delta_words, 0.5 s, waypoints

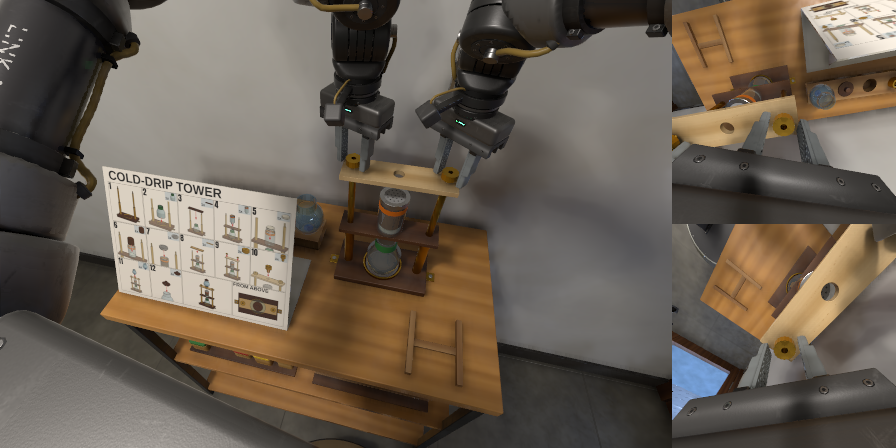R 198 364 428, 0 100 0, -63 0 78, 38. L 31 363 466, 0 100 1, -80 0 60, 38. Base. Head 21 49. Camera 693, 0 76 65, 100 0 0

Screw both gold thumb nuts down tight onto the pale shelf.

R away 2 tipaway 0 close 38 L right 1 near 1 tipaway 0 close 38 B500500499
